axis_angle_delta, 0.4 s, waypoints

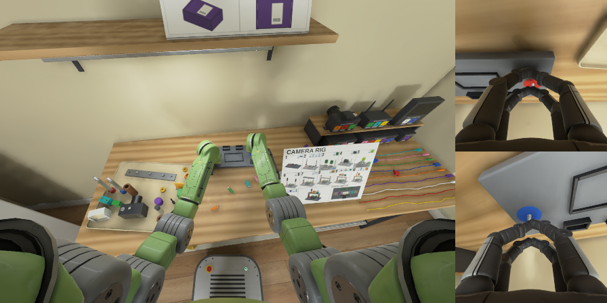R 691 -155 894, 52 -12 -85, 24 97 0, 0, tips 16 -4 144, 18 3 146, -18 4 145, -18 -5 145. L 623 80 884, 45 0 -89, 0 100 0, 0, tips 16 5 146, 18 -3 145, -18 -5 145, -18 4 145. Base. Head 0 52. Camera 111 0 1625, 61 0 -79, 0 -100 0

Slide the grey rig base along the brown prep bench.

right position: -3.0 0.3 -0.8; rotation: 0.15 0.99 -0.01 3.0; thumb: 0.4 2.8 -2.0; index: 0.0 -4.1 -3.5; middle: 0.0 -4.2 -3.4; ring: 0.0 4.3 -3.4
left position: -3.8 -0.3 -0.1; rotation: 0.00 1.00 0.00 3.0; thumb: 0.3 -3.1 -2.2; index: 0.0 4.1 -3.3; middle: 0.0 4.2 -3.4; ring: 0.0 -4.3 -3.5
